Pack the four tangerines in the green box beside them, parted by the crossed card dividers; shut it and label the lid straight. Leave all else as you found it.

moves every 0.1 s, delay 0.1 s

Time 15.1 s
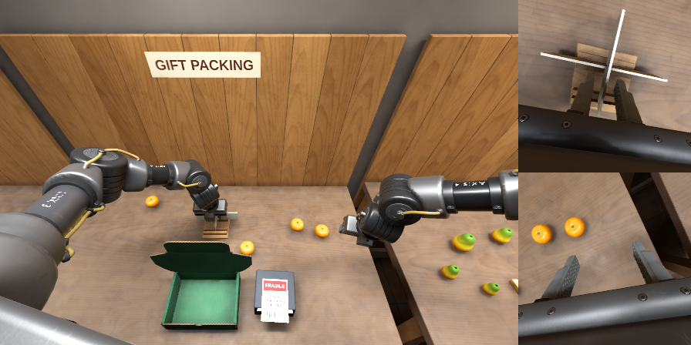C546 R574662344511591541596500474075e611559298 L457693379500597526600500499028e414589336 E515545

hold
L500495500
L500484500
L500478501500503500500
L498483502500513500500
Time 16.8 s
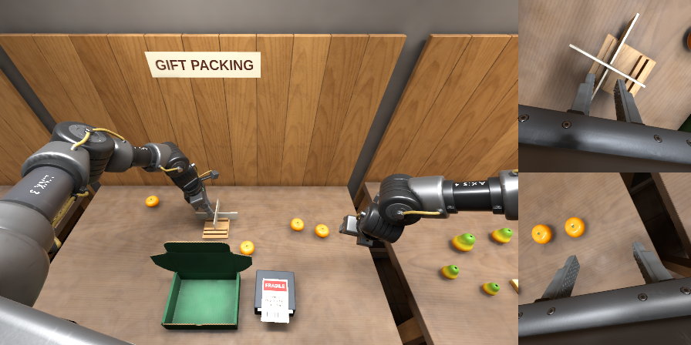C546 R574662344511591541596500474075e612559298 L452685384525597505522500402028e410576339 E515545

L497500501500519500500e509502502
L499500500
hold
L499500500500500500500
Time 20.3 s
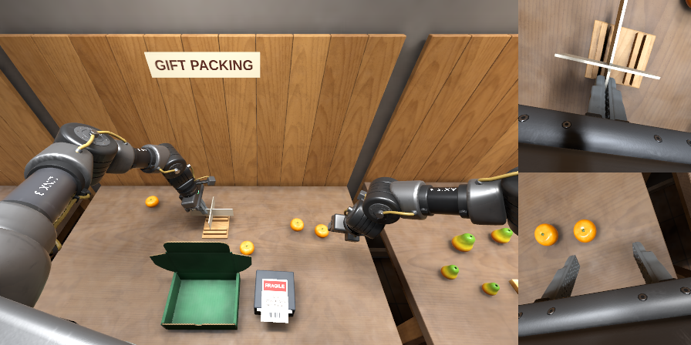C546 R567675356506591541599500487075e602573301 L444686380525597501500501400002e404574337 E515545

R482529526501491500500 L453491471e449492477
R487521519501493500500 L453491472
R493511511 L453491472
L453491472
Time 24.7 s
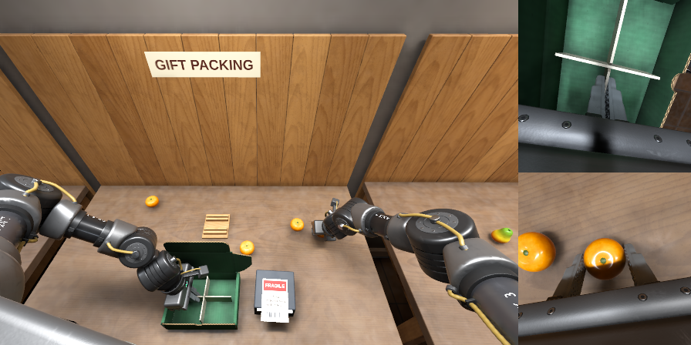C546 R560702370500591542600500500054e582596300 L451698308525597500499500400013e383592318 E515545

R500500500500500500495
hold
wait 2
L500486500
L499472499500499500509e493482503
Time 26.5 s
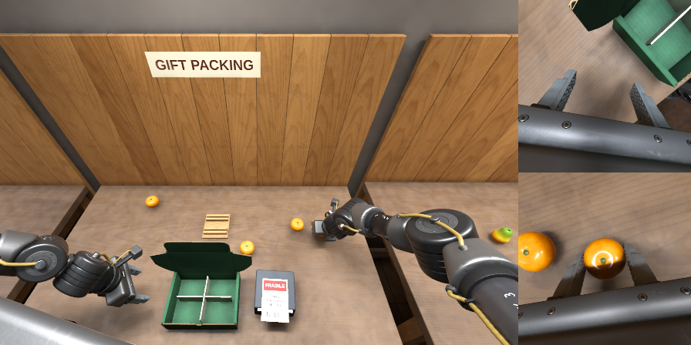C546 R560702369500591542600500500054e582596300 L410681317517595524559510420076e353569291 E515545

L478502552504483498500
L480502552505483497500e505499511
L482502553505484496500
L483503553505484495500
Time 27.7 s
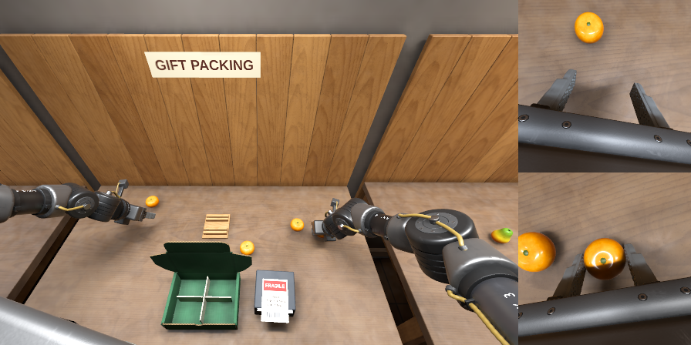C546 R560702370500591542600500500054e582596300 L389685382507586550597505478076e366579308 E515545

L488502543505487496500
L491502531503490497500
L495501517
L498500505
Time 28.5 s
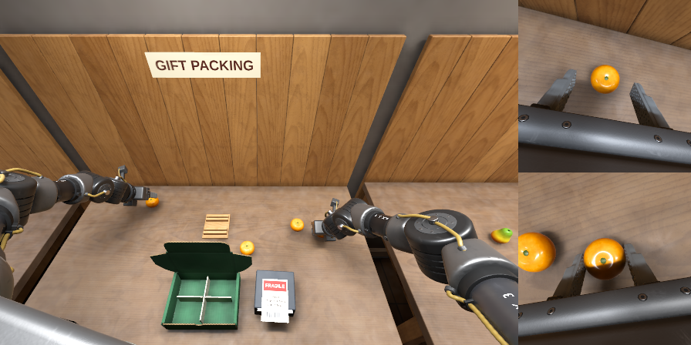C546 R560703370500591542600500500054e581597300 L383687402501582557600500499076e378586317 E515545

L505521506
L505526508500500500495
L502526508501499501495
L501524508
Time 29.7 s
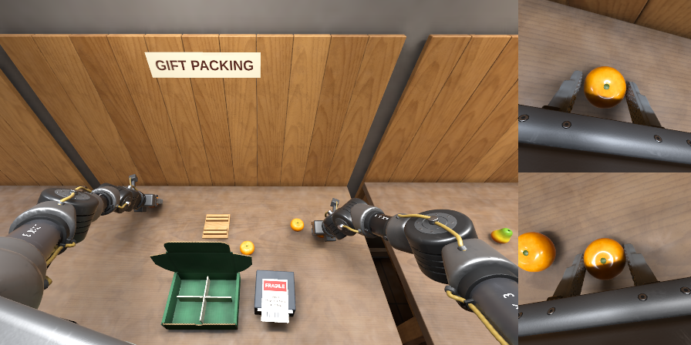C546 R560703370500591542600500500054e581597299 L385703407500582557600500499061e397604320 E515545

L500499500
L499499500500500500495
L500500500
L500500500500500500495
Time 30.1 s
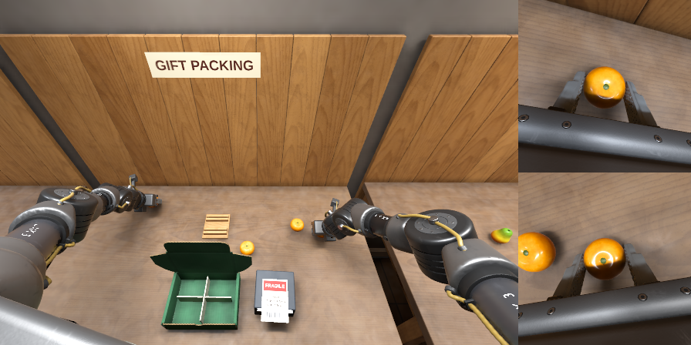C546 R560703370500591542600500500054e581597300 L385702407500582557600500499054e397603320 E515545

hold
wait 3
R500487499 L501487499
R500475496500501500500 L505475498500501500500
R501468486500505500500 L516469492500507500500
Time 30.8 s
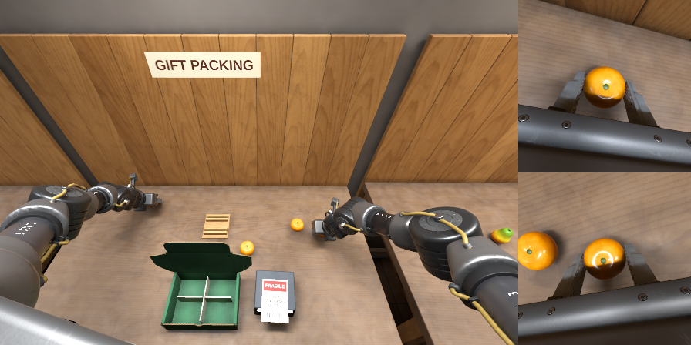C546 R560698369500591542600500499054e586592300 L385698406500582557600501499054e390597320 E515545

R500471471500510500500 L531474483500513500500
R501473460500513500500 L541477478500517500500
R501476454500515500500 L547481476500518499500
R501478453500516500500e519491496 L549483476499519499500
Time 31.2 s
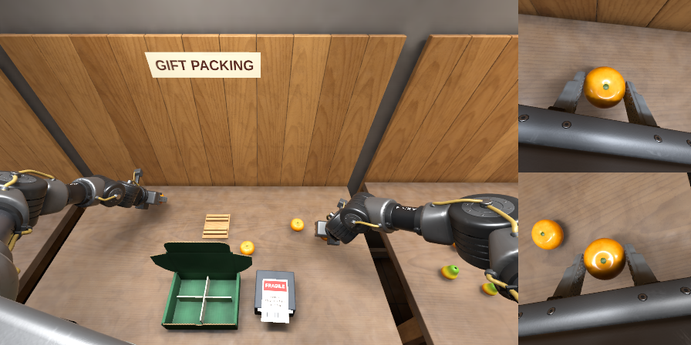C546 R560688357506591542599500485054e595586300 L398689400510582556598501481054e380588318 E515545

R500479453500516500500 L549484476499520499500e491484500
R500478453499516500500 L547484477500519500500e494485501
R500478452499516499500 L546485476500518499500e496488501
R500479452500516499500e489494507 L539487479500516499500
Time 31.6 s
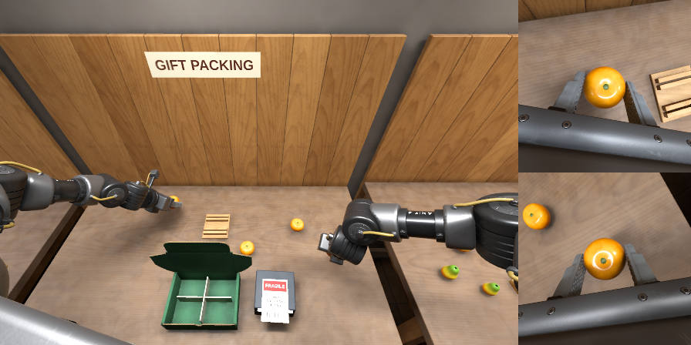C546 R560678336515591539593501463054e602583298 L419682389525582551589501455054e376581317 E515545

R499480454500515500500e480482514 L528490485500512500500
R500483461499513499500e476477517 L515494492500506500500
R501487471499510499500e477480514
R501493484499506499500e485489508 L501500500
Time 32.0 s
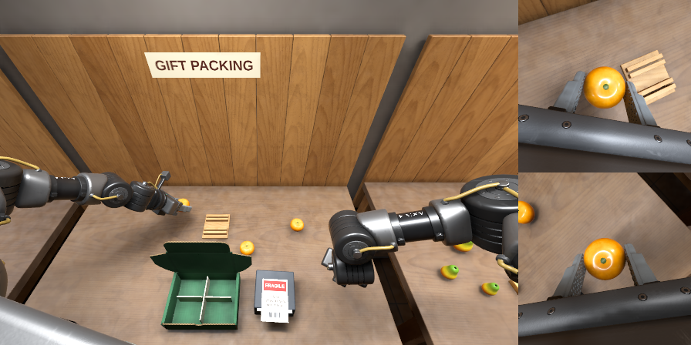C546 R560671319523591536584501446054e596577303 L428679384532582547582500443054e375578318 E515545

Re493496503
hold
hold
hold
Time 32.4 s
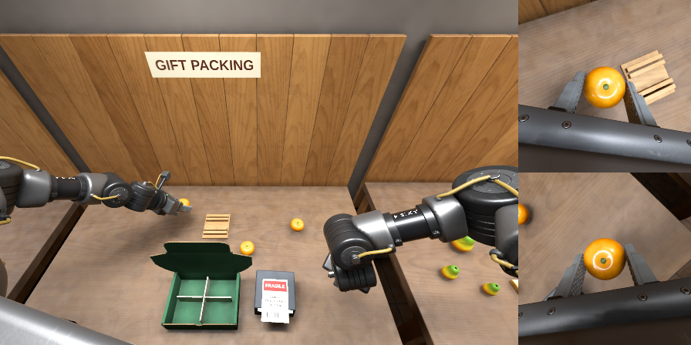C546 R560670317524591534582500442054e593574304 L429679384532582547582500443054e375578318 E515545

hold
B499500503
B495500513
B490500527
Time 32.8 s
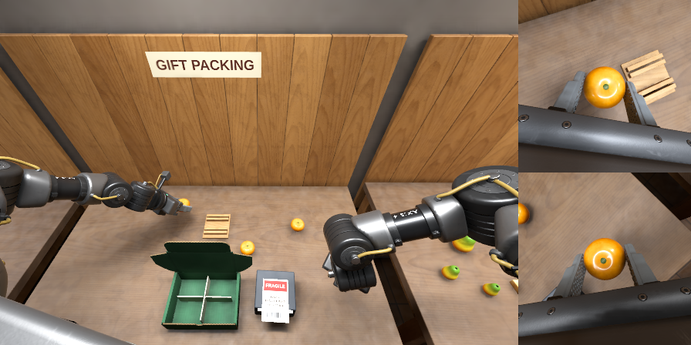C546 R560670316524591534582500443054e592574304 L429679384532582547582500443054e375578317 E515545

L497498498 B485499541
R497497497 B480499553
L496498497 B477499562
R498498499 B474498568
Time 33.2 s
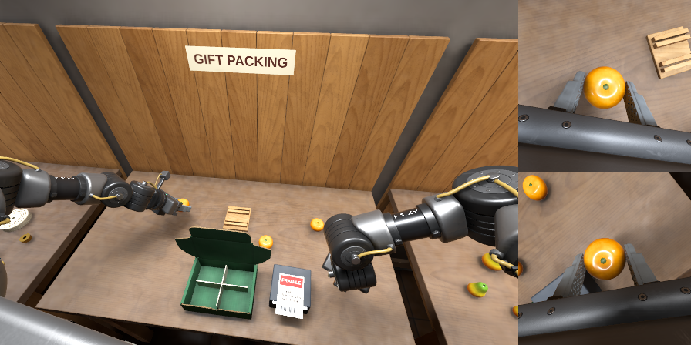C546 R560670316524591534582500443054e593574304 L428679384532582547582500443054e375578317 E515545

L500498498 B473498572
B473498572
B474498570
B475498565
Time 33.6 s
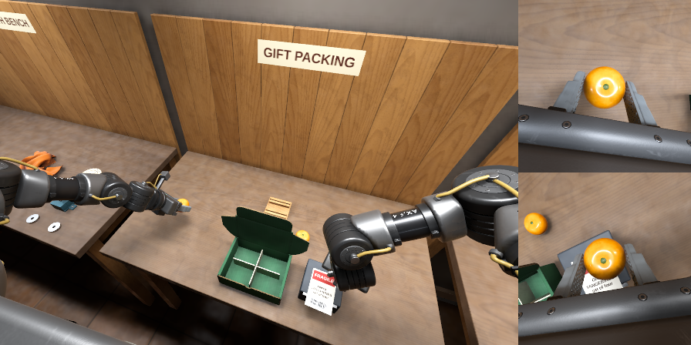C546 R560669317524591534582500443054e593574305 L428679384533582547582500443054e375578317 E515545

B478499557
B482499547
B486499536
L503500502 B491500523
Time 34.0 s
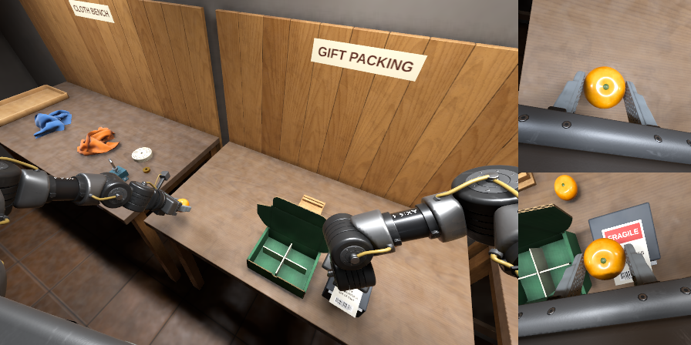C546 R560669317525591534582500442054e595574305 L429679384533582547582500443054e377578320 E515545

R502501500 B497500510
R503501500 L503500502
hold
hold
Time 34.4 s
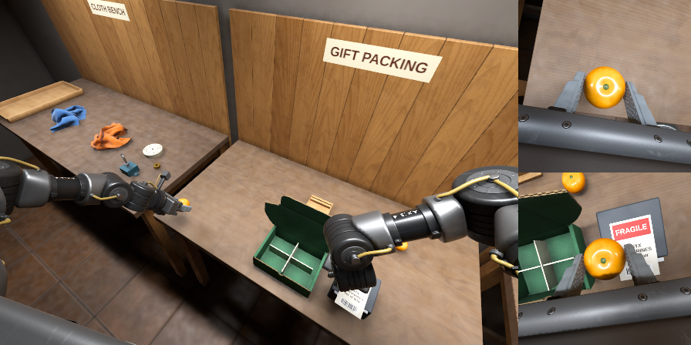C546 R560670317524591534582500443054e593574304 L429679384533582547582500443054e375578317 E515545

hold
hold
R492504508e488495505
R484510519501499500500e477496507
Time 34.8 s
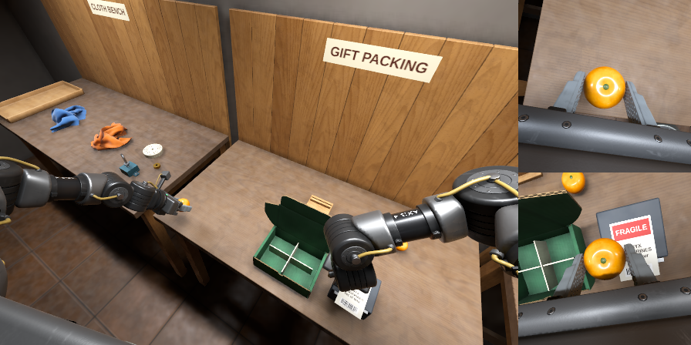C546 R559670318524591534582500443054e591574306 L429679384532582547582500443054e375578318 E515545

R476515529501498499500e473505506
R471518532501497499500e472511504
R470518533502497500500e474517501
R471517531502498500500e475517500
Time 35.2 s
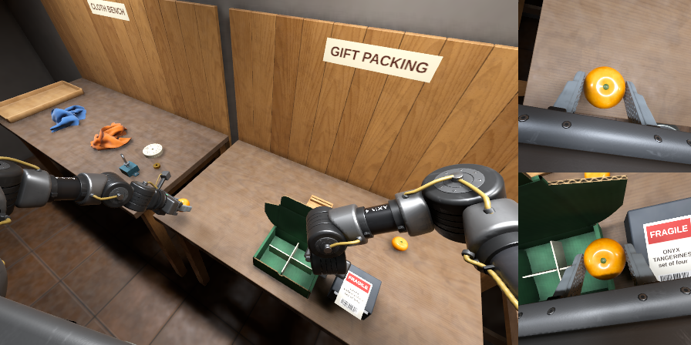C546 R550677329525590536584499445054e582576307 L429679384532582547582500443054e375578317 E515545

R476514526502498500500
R483510519
R491505510501499500500
hold
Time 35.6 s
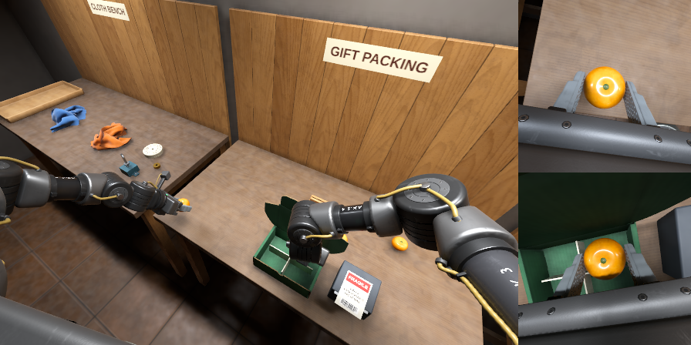C546 R541682339524589538585500447054e572582307 L429679384532582547582500443054e375578318 E515545

hold
hold
hold
hold
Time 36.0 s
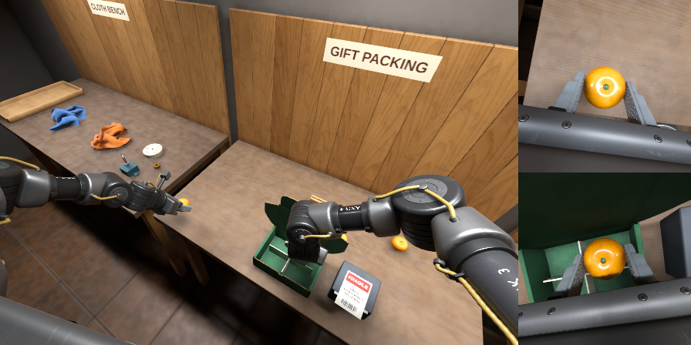C546 R540683339524589538585500447054e572582307 L428679384532582547582500443054e375578318 E515545

hold
hold
R503509503
R505519506
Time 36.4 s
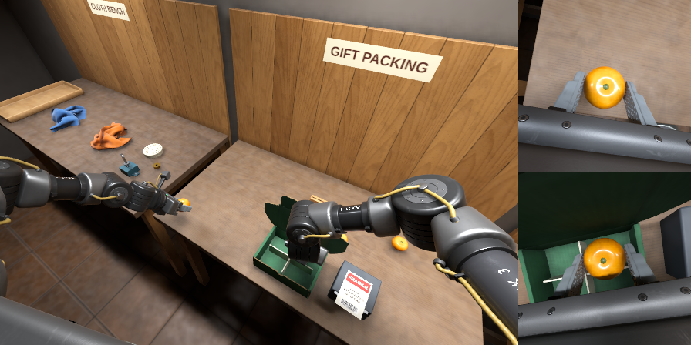C546 R541684340524589538585500447054e572583307 L429679384533582547582500443054e375578318 E515545

R504526504
R501527502e497522492
R500525500e499524490
R500521499e499520491
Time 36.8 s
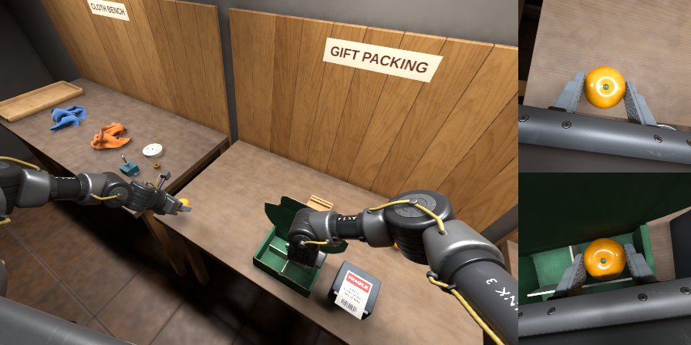C546 R542695341524589538585500447054e570592303 L429679384532582547582500443054e375578317 E515545

R501517499
R500515499501500500510
R500508500500500500507
R500502500
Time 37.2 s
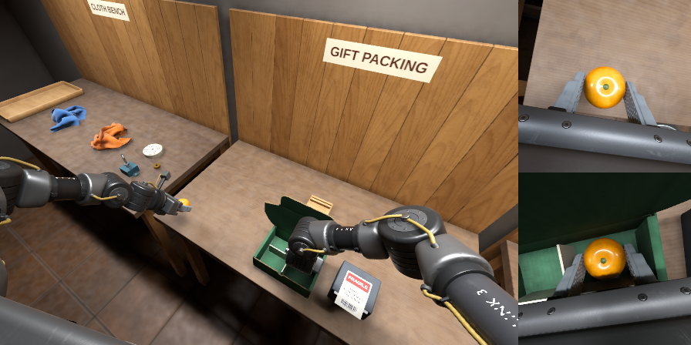C546 R542702341524589539585500447063e569597301 L429679384532582547582500443054e375578318 E515545

hold
hold
hold
R500486500 L515498495
R501471499 L531497489
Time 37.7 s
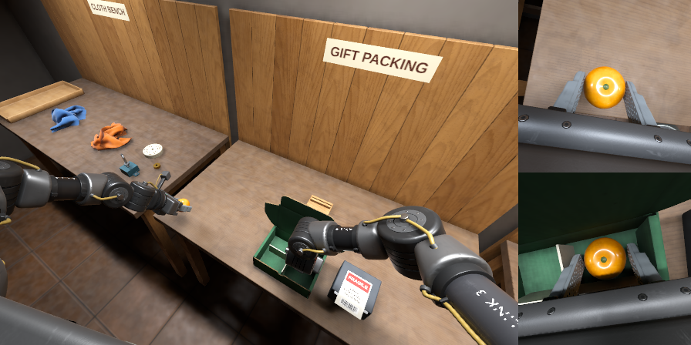C546 R542701341524589538585500447061e570596302 L429679384532582547582500443054e376579318 E515545

R503462496501500500500 L545496484500499500500
R508462490502499500506 L551496482
R517469478503497499500 L554496481
R525477466505496498511e528488500 L554496481e526508517
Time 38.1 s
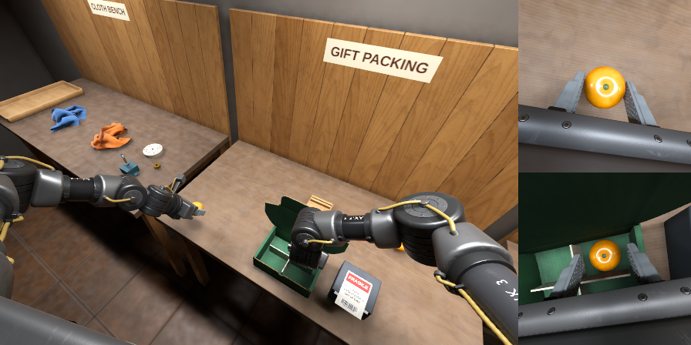C546 R543688339524589540585501448061e576588304 L445678378532582547583500444054e380581321 E515545

R529482460506496498500e526493497 L554497481500499500500
R532483460506495498504e525495495 L554497482
R538484467507495497500 L554499482
R543487475507494497500e528491494 L553501482500499500500
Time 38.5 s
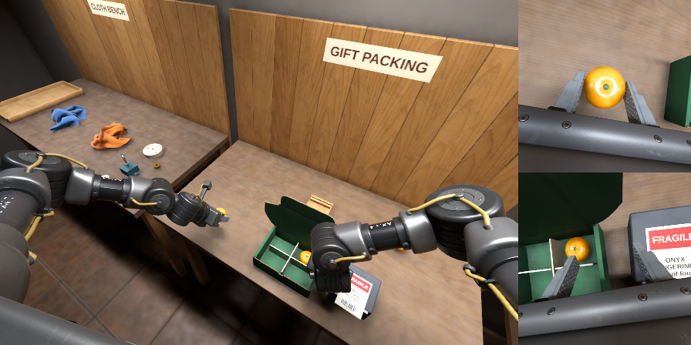C546 R554679325523584549588503453076e588584303 L468677371532582548583500444054e392584328 E515545

R548491487507494497500 L553504481
R550494499506495497500e561488476 L552505482
R546498508505497498500e564484471 L547505484
R540500513505497498500e547476478 L540504486500499500500
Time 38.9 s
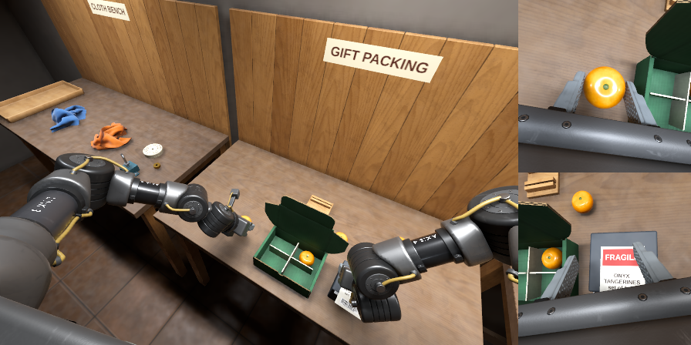C546 R573674318522578558592503461076e606580297 L490679363531582548584500445054e410591333 E515545

R534501515504497498500e529472489 L535504487
R532502517504496498500e530484481 L536505487
R533504520505496499500e537500469 L539506486
R539508523506496498500e535511465 L539505486
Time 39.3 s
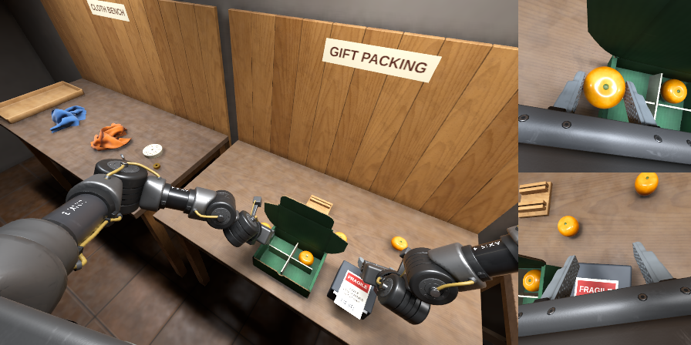C546 R591675325522573565594503466076e627573285 L509681357531582548584500446054e430598334 E515545

R544510527507495498500e525515470 L537504487500499500500
R544513529507495498500e517517475 L525503491
R541514530507495497500e513522475 L510501496
R539515531507495497500e509528475
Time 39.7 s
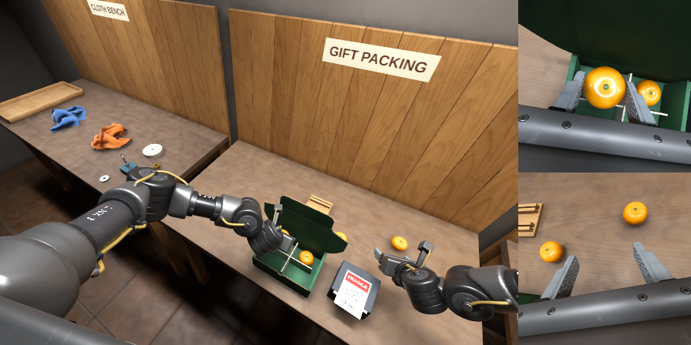C546 R608680337520566572596502471076e633580274 L521683352530582548585500447054e438601333 E515545

R539515530507495497500e505530476
R537514527506496497500e500529482
R531512521504497498500e497524487
R521508513503498499500e497517492
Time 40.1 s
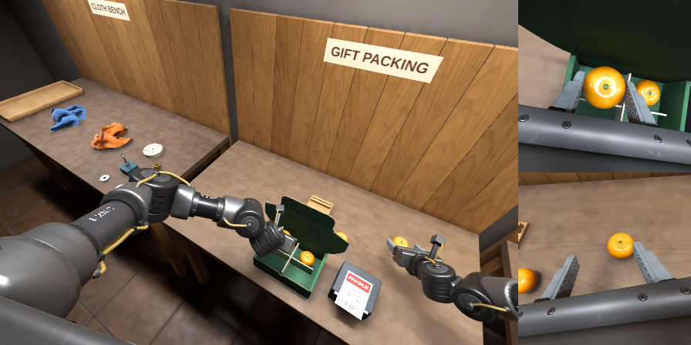C546 R625686349518559579597500477076e635591266 L521683352530582548585500447054e439601333 E515545

R508504505
hold
L499499500
R500500500
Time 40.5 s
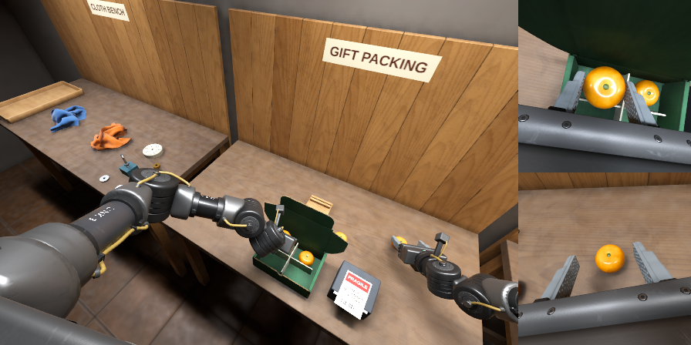C546 R628687351517557580598500479076e635593265 L521683352530582548585500447054e439601333 E515545

R501506502500500500496 L502504502501500500500
R503516506e490517500 L503513505
R503523509500500500495e485525500 L502522505
R503525509500500500495 L501526503
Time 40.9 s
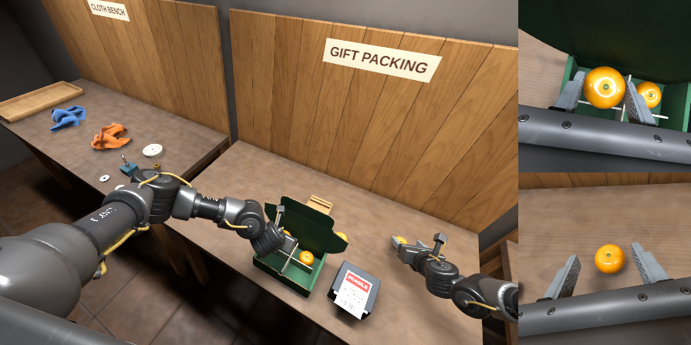C546 R629692353517557580598500479069e631599266 L522687354530582549585500447054e441603332 E515545

R502522510500500500495 L500526501
R502520510 L500522500
R501515507500500500495 L500518499
R500507503 L499515500
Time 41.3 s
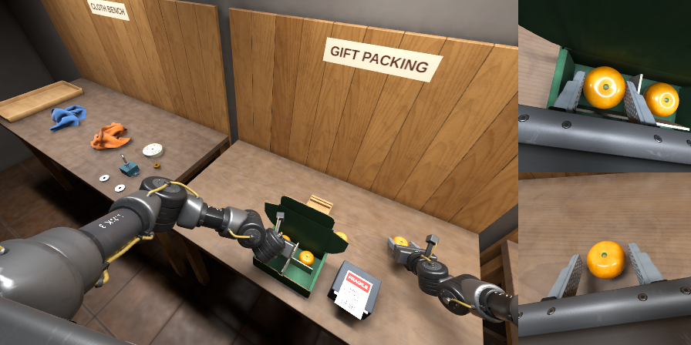C546 R630700357517557580598500479064e624606267 L522696354530582549585500447054e443606329 E515545

R500501500500500500495 L500510500500500500510
L500505499500500500507
R500500499500500500495
hold
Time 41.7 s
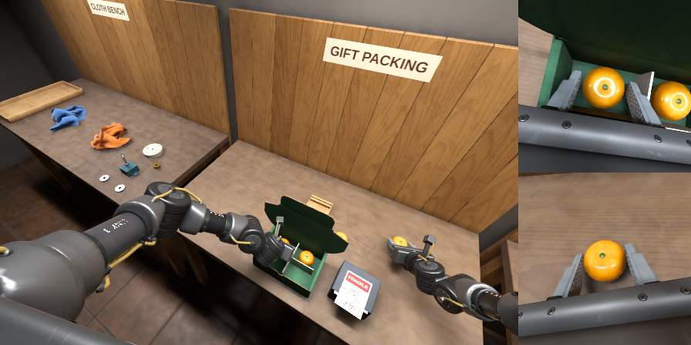C546 R630702357517557580598500479054e622608268 L522701354530582549585500447064e445608328 E515545

hold
R500500500
R500500500500500500505
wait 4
R499486499 L500486500
